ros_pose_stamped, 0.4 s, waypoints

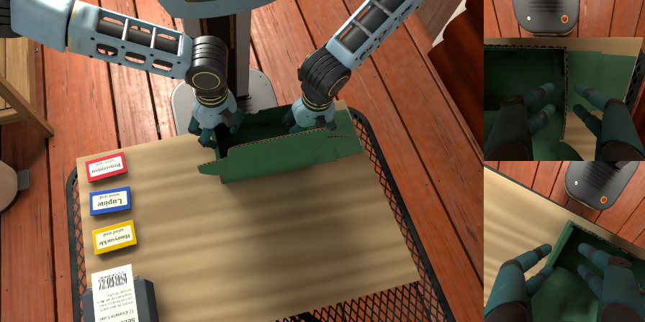R 392 -91 848, 3 2 -100, -45 89 0, 37, tips 19 -26 131, 19 28 132, -19 28 132, -19 -26 131. L 417 110 806, -1 2 -100, 0 100 2, 26, tips 18 21 130, 19 -21 130, -19 -21 130, -19 22 130. Base. Camera 773 -134 1560, -39 10 -92, 24 97 0
right_pose: {position: {x: 0.3921, y: -0.0908, z: 0.8482}, orientation: {x: -0.232, y: 0.973, z: 0.004, w: 0.017}}
right_gripper: {position: 0.0374}
right_thumb: {thumb_x: 0.0185, thumb_y: -0.0255, thumb_z: 0.1309}
right_index: {index_x: 0.0186, index_y: 0.0281, index_z: 0.1316}
right_middle: {middle_x: -0.0186, middle_y: 0.0284, middle_z: 0.1316}
right_ring: {ring_x: -0.0186, ring_y: -0.0256, ring_z: 0.1309}
left_pose: {position: {x: 0.4170, y: 0.1097, z: 0.8062}, orientation: {x: -0.002, y: -1.000, z: -0.010, w: 0.006}}
left_gripper: {position: 0.0265}
left_thumb: {thumb_x: 0.0181, thumb_y: 0.0214, thumb_z: 0.1301}
left_index: {index_x: 0.0186, index_y: -0.0213, index_z: 0.1301}
left_middle: {middle_x: -0.0186, middle_y: -0.0214, middle_z: 0.1298}
left_ring: {ring_x: -0.0186, ring_y: 0.0218, ring_z: 0.1303}
base: {forward: 0.0000, left: 0.0000, turn_left: 0.000}

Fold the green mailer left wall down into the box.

right_pose: {position: {x: 0.3499, y: -0.0320, z: 0.8382}, orientation: {x: -0.661, y: 0.748, z: -0.043, w: 0.046}}
right_gripper: {position: 0.0349}
right_thumb: {thumb_x: 0.0185, thumb_y: -0.0250, thumb_z: 0.1309}
right_index: {index_x: 0.0186, index_y: 0.0261, index_z: 0.1311}
right_middle: {middle_x: -0.0186, middle_y: 0.0258, middle_z: 0.1310}
right_ring: {ring_x: -0.0186, ring_y: -0.0257, ring_z: 0.1309}
left_pose: {position: {x: 0.4039, y: 0.1758, z: 0.8307}, orientation: {x: -0.007, y: -0.987, z: 0.159, w: 0.000}}
left_gripper: {position: 0.0280}
left_thumb: {thumb_x: 0.0183, thumb_y: 0.0221, thumb_z: 0.1308}
left_index: {index_x: 0.0186, index_y: -0.0223, index_z: 0.1311}
left_middle: {middle_x: -0.0186, middle_y: -0.0222, middle_z: 0.1304}
left_ring: {ring_x: -0.0186, ring_y: 0.0231, ring_z: 0.1303}
base: {forward: -0.0001, left: -0.0002, turn_left: 0.000}
